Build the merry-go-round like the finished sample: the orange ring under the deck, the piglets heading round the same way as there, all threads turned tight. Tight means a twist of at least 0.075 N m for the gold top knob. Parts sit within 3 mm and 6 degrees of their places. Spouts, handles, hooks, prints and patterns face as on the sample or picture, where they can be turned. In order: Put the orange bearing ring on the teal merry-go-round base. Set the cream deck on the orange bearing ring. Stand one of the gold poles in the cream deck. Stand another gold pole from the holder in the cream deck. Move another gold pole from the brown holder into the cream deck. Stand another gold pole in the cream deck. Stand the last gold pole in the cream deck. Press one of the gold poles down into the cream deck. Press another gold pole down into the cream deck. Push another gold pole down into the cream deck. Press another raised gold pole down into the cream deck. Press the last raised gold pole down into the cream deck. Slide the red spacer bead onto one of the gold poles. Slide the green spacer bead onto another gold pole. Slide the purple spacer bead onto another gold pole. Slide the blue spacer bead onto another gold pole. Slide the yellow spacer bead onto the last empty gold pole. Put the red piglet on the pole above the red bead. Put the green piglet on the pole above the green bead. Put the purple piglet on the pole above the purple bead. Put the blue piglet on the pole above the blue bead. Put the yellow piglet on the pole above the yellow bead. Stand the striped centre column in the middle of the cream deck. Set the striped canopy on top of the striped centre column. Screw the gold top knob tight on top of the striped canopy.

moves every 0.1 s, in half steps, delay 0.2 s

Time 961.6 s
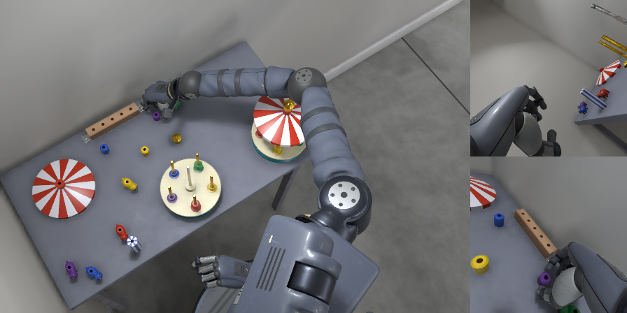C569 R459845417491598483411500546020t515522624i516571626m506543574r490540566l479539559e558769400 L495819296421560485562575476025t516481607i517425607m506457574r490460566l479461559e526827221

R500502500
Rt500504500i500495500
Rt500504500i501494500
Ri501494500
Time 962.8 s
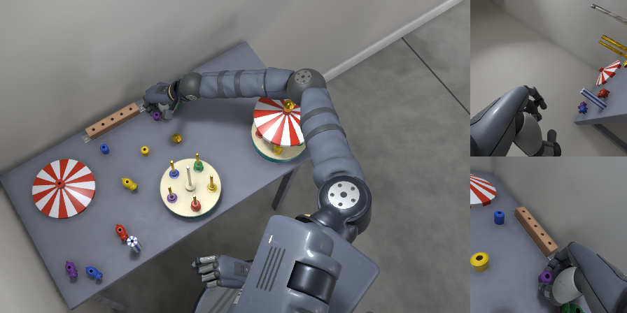C569 R459847417491598483411500546009t515529624i516562625m506543572r490540563l479539557e558770400 L495819296421560485562575476025t516481607i517425607m506457574r490460566l479461559e526827221

Rm500500497r500500497l500500498
Ri502487496m500500497r500500497l500500498
R500488497
R501466496500498500500m500500497r500501498l500501498
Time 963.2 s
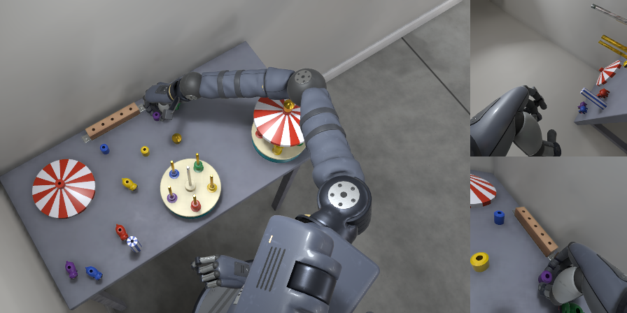C569 R459847417491598483411500546009t515529624i515562626m506544568r490540560l479540554e558770400 L495819296421560485562575476025t516481607i517425607m506457574r490460566l479461559e526827221

R504448483500490500500
R508440464500480500500m500500497r500501498
R511436449500472500500
R511434442500468500500m500501498r499501499l500501499e521468508
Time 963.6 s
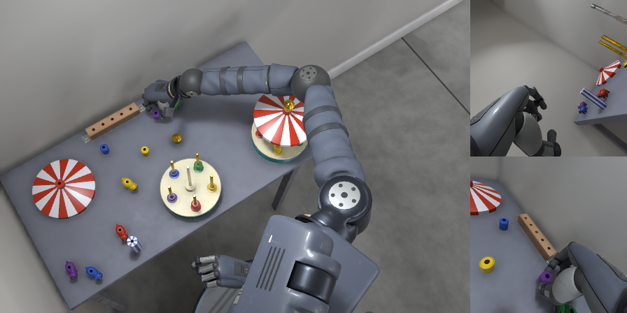C569 R460839414492598482409500541009t515529624i515562626m506544565r490541558l479541552e560767401 L495819296421560485562575476025t516481607i517425607m506457574r490460566l479461559e526827221

R511434442498468499500
R513432440498468499500
R514430439497466500500r500502499
R516430433497462500500
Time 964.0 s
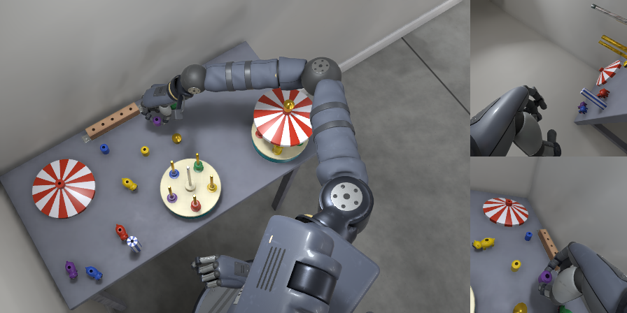C569 R462827403496598481403500522009t515529624i515562626m507545563r490541557l478541551e565761403 L495819296421560485562575476025t516481607i517425607m506457574r490460566l479461559e526827221

R516436425500462500500
R516444418498462499500
R517456414498462499500e494484501
R518470408498462499500e490488500
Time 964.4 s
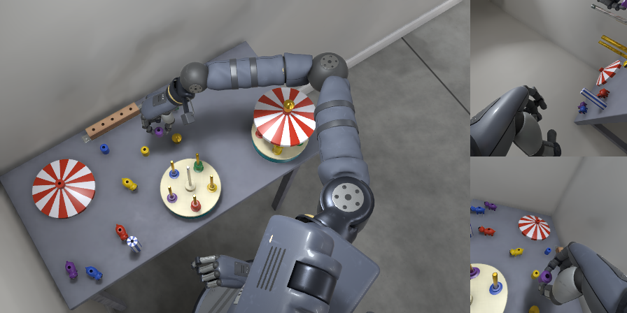C569 R465812389500598481400499496009t515529624i515562626m507545563r490543556l478542551e568757403 L495819296421560485562575476025t516481607i517425607m506457574r490460566l479461559e526827221

R522482403498462499500e486494500
R521490400498462499500
R520500409498464499500
R517510424497472500500
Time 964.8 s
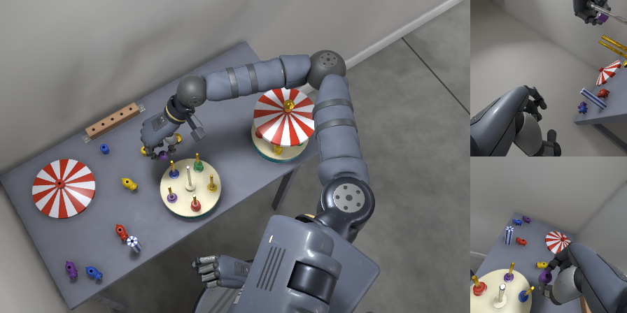C569 R470805369506598481405500467009t515529624i515562626m507545563r490543556l478542551e566755403 L495819296421560485562575476025t516481607i517425607m506457574r490460566l479461559e526827221

R511514446497480500500
R506514470500488500500
R503510485
R501506496
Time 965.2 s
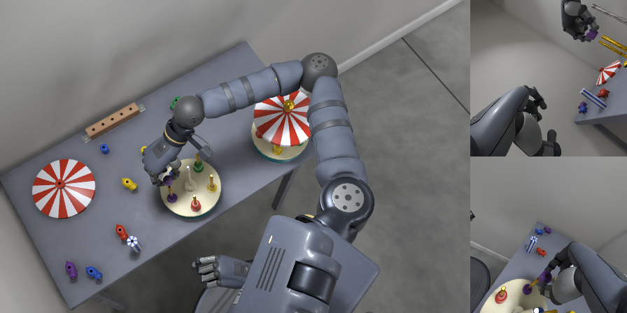C569 R473806352510598482415499447009t515529624i515562626m507545563r490543556l478542551e562757403 L495819296421560485562575476025t516481607i517425607m506457574r490460566l479461559e526827221

hold
hold
hold
R500504500
R500510500
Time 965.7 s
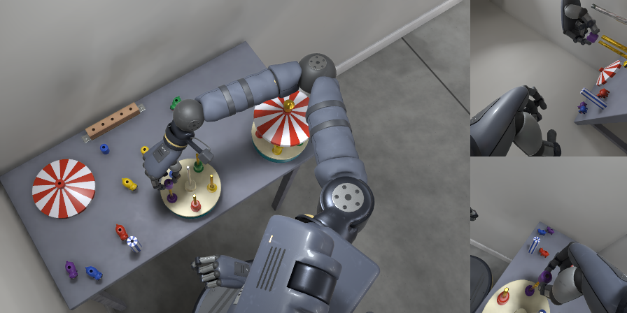C569 R474808351511598483416500446009t515529624i515562626m507545563r490543556l478542551e561757403 L495819296421560485562575476025t516481607i517425607m506457574r490460566l479461559e526827221

R500512500
R500512500
R500512500t500512496
R500510500
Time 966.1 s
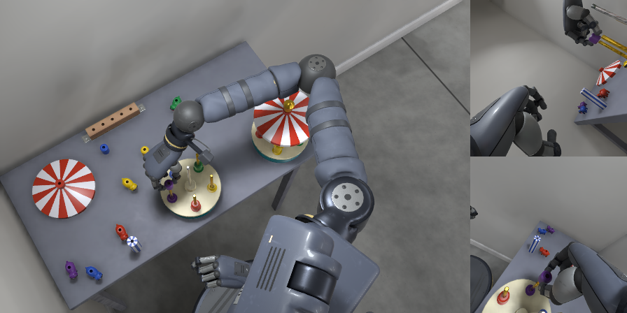C569 R474809351511598483416500446009t515529624i515562626m507545563r490543556l478542551e561758403 L495819296421560485562575476025t516481607i517425607m506457574r490460566l479461559e526827221

hold
hold
hold
R500516500
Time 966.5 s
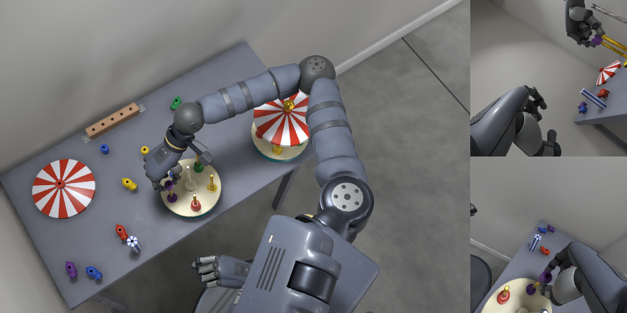C569 R474811351511598483416500446009t515529624i515562626m507545563r490543556l478542551e561759403 L495819296421560485562575476025t516481607i517425607m506457574r490460566l479461559e526827221

R500536500500500503500e503510500
R500550500
R500556500
R500562500
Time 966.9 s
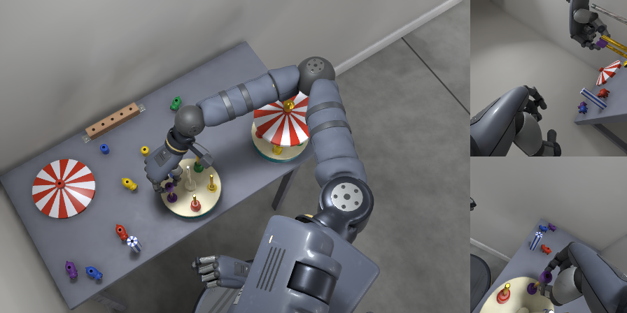C569 R474816351510598483416499446009t514529624i515562626m507545563r490543556l478542551e561760402 L495819296421560485562575476025t516481607i517425607m506457574r490460566l479461559e526827221

R500564500
R501550498
R501532498t501509498i502490497
R500516500t500503499i500497499
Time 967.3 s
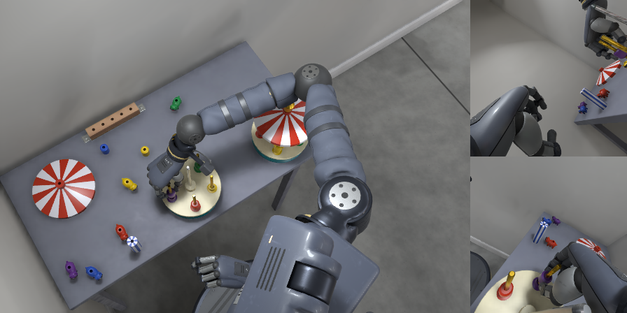C569 R474829351510598483416499446009t514529624i515562626m507545563r490543556l478542551e561766401 L495819296421560485562575476025t516481607i517425607m506457574r490460566l479461559e526827221

Rt500499500i500501500
Rt500498500i499502500
Rt500497500i500503500
Rt500496500i500504500
